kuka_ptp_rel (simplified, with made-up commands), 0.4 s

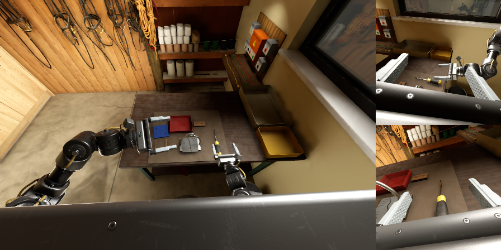R joints 4 32 -76 97 66 -17 -153, 445 -225 117, 97 4 -24, 3 -100 -1, 110. L joints 14 37 -25 133 -47 -4 -136, 388 55 385, 23 -96 -15, -96 -20 -19, 110. Torso joints 934. Base. Head -2 55. Camera 122 -3 818, 57 -2 -82, -4 -100 0

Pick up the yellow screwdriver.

R: PTP_REL {A1 -4.32, A2 -10.08, A3 1.50, A4 -22.96, A5 5.80, A6 16.72, A7 10.66}
L: PTP_REL {A1 -8.08, A2 -8.52, A3 -1.77, A4 -5.55, A5 7.33, A6 -15.29, A7 -10.16}
